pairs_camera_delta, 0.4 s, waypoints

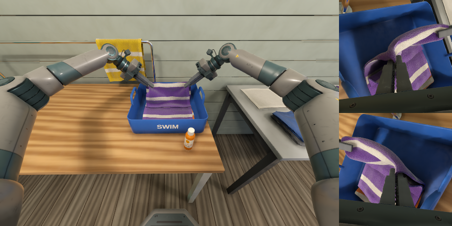R 107 -167 691, -66 45 60, 74 27 62, 3. L -113 -164 687, 66 44 61, 74 -28 -61, 5. Base. Head 0 42. Camera 495, 0 -74 -67

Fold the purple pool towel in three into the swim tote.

R: position x=+1 y=+12 z=-6 rotation rx=+2.9 ry=-0.9 rz=-4.8 grip=-3 | L: position x=-1 y=+13 z=-6 rotation rx=+2.7 ry=+0.9 rz=+4.8 grip=-1 | base forward=+0 left=+0 turn_left=+0.0
